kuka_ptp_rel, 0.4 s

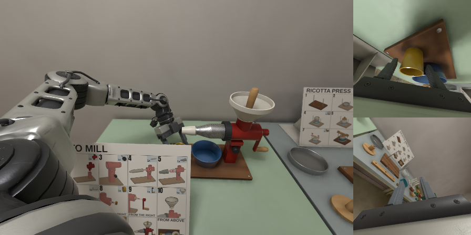R joints 61 116 -93 101 40 46 -29, 375 -526 258, 94 33 -4, 12 -22 97, 41. L joints 90 70 -114 85 -49 65 -97, 418 328 62, -6 -57 -82, 100 -10 0, 73. Torso joints 465. Base. Head 42 34. Camera 106 59 497, 62 55 -56, 67 -74 0

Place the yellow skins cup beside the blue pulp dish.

L: PTP_REL {A1 4.53, A2 3.14, A3 2.70, A4 -1.83, A5 -0.79, A6 8.74, A7 0.50}
